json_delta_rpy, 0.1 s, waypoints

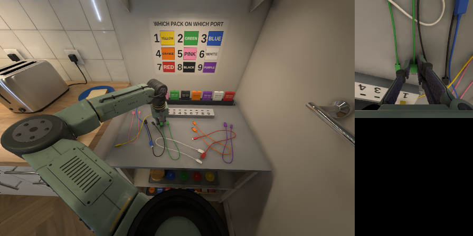R 702 98 20, 8 2 -100, -27 96 0, 16. Base. Head 1 45. Camera 237 1 530, 71 1 -70, 1 -100 0

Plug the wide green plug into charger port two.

{"arm": {"position": {"x": -5.2, "y": -1.8, "z": 34.4}, "rotation": {"roll": -0.1, "pitch": -0.1, "yaw": 0.0}, "grip": 0.00}, "base": {"forward": 0.1, "left": -0.5, "turn_left": 0.0}, "head": {"pan": -0.1, "tilt": 0.0}}
